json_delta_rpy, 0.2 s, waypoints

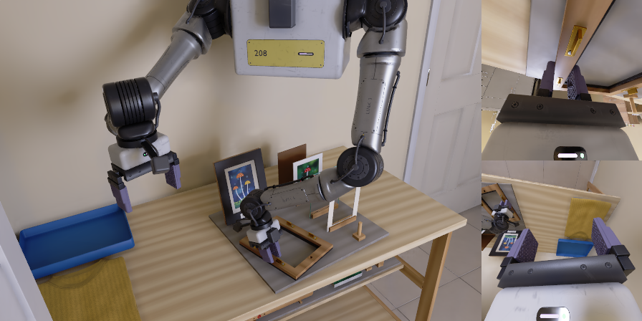R 590 -125 479, 2 3 -100, 90 -44 1, 94. L 233 -8 41, 14 31 -94, -91 42 0, 25. Base. Camera 1076 270 854, -81 -34 -47, -36 93 -7

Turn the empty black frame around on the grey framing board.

{"right": {"position": {"x": 0.1, "y": 0.4, "z": 0.2}}, "left": {"position": {"x": 4.4, "y": 30.1, "z": -0.1}, "rotation": {"roll": 0.4, "pitch": 0.7, "yaw": 22.2}, "grip": 0.02}, "base": {"forward": -0.2, "left": 0.1, "turn_left": 0.0}}
